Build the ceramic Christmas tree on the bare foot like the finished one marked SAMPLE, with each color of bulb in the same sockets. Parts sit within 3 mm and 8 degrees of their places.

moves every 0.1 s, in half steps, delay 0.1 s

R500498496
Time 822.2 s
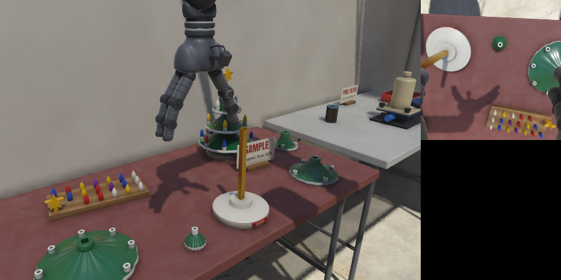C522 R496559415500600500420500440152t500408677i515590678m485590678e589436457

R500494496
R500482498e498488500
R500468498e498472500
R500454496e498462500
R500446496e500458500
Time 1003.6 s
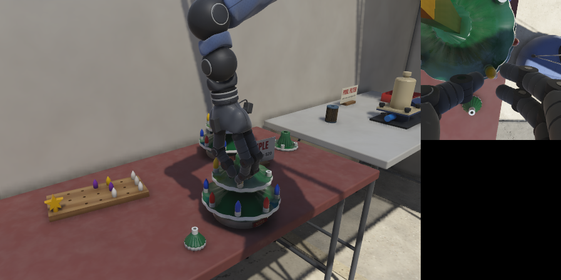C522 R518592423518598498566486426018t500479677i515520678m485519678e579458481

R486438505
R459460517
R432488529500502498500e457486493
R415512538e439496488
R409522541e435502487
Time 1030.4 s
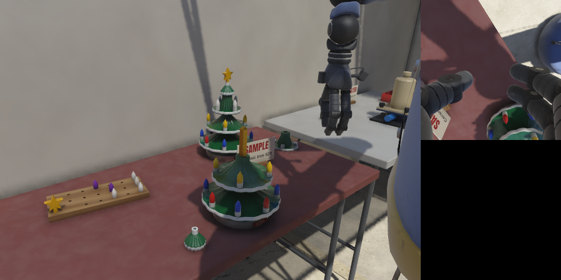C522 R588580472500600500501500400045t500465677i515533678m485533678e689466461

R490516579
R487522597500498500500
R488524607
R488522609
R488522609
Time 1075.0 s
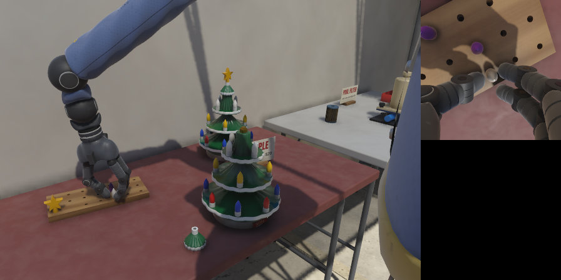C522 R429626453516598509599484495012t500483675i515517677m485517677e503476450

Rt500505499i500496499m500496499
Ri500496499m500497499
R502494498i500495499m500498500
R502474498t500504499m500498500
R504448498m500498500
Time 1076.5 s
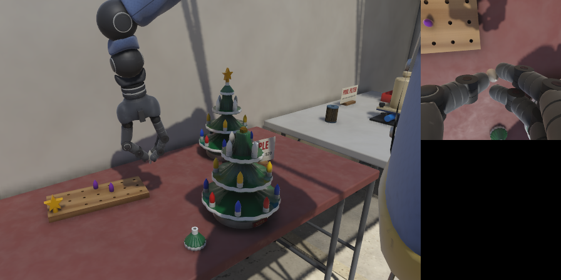C522 R463594455510598515590484541002t500487675i515515678m485509676e539448477

R595448507500462498500
R595450505500464498500
R592450503500464498500
R592450503500462498500
R592450503500462498500
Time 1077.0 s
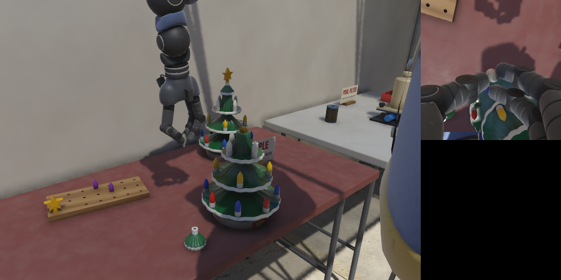C522 R488581456504598518570484569002t500487675i515515678m485508676e566438486

R594448501500462498500e612470520
R594448497500462498500e615472515
R594448491500464498500e617478511
R593450485500464498500
R591452477500464498500
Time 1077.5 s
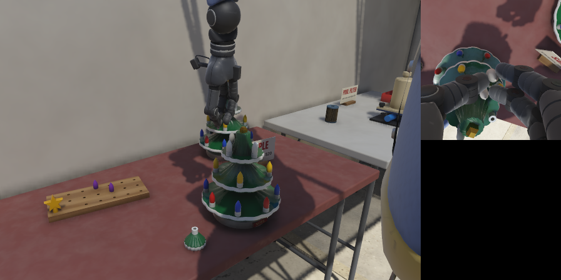C522 R510569456498598518545484588002t500487675i515515678m485508676e591431489

R584464472500466498500
R574482468500470498500e590514499
R556518472500476498500e560534502
R539548479500484498500e543564507
R521556488500492498500e525564508
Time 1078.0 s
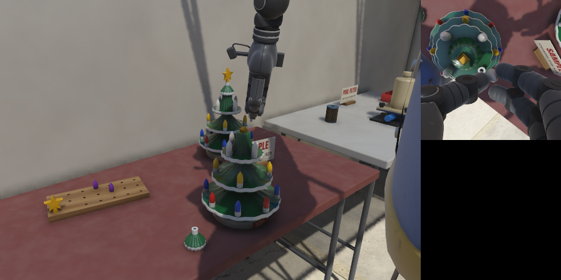C522 R532565448493598517516484597002t500487675i515515678m485508676e617438489

R510544495
R502522498
hold
hold
hold
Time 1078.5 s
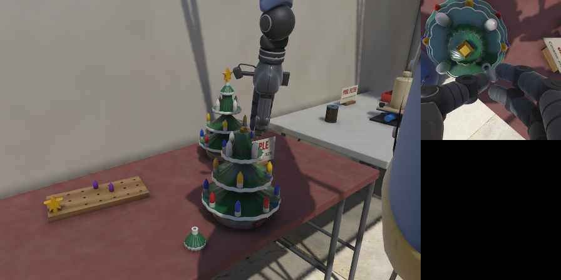C522 R534574448494598517514484598002t500487675i515515678m485508676e617443490

R500500494500500506500
R500502494501500508500e544530499
R502504494498500506500e544536499
R502506496e532530500
R500508496
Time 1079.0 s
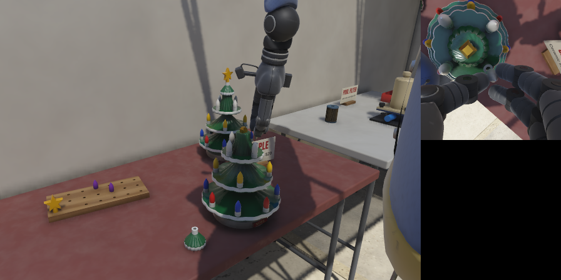C522 R533575447489598516515485598002t500487675i515515678m485508676e622448490

R498510496
R500508496
R500506498
R502506498
R502506496
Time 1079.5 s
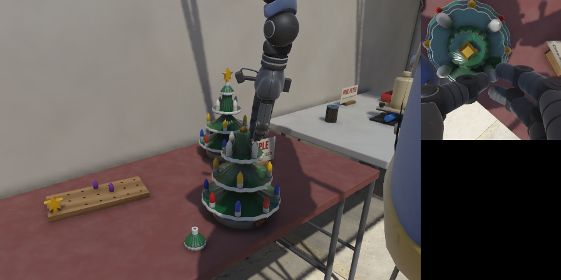C522 R533577447489598516514485598002t500487675i515515678m485508676e622449490

R500502496
hold
hold
hold
R502500498
R502504498
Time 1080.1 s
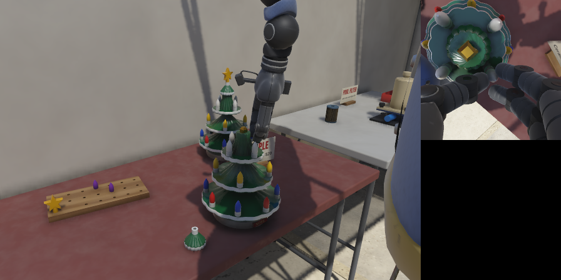C522 R533578447489598516514485598002t500487675i515515678m485508676e622450490

R500504496
R500502496t500504499i500493498
R500500496t500501499i500498499
Rt500499500i500501500m500501500
Rt500498500i500502500m500503500
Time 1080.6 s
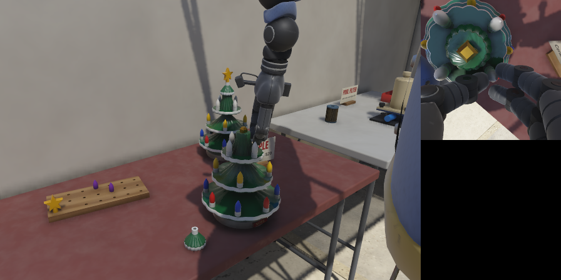C522 R533580447489598516514485598003t500486675i515515678m485508676e621451490

Rt500497500i500503500m500504500
Rt500496500i500504500m500505500
Ri500503500m500505501
Rt500497501m500506502
R500494498t500498501m500505502
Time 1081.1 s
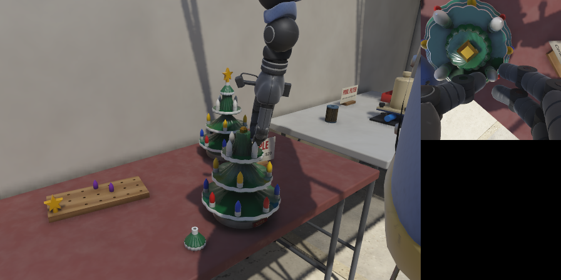C522 R533580447489598516514485598013t500481676i515520678m485514676e621451490

R500474498t500498501m500504501
R502450496t500497501i500501500m500504501
R499422492t500498500
R495408486502504500500e514456495
R488422475502510500500e476452496
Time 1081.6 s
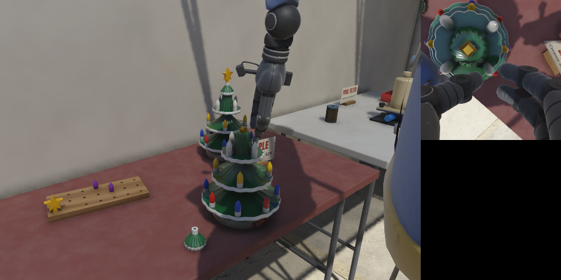C522 R533568447489598516515485598020t500478677i515521678m485520678e624444489

R479450457500516498500
R467490440500522496500
R463526429500528496500
R458550425500530498500e339506494
R458558427500530500500
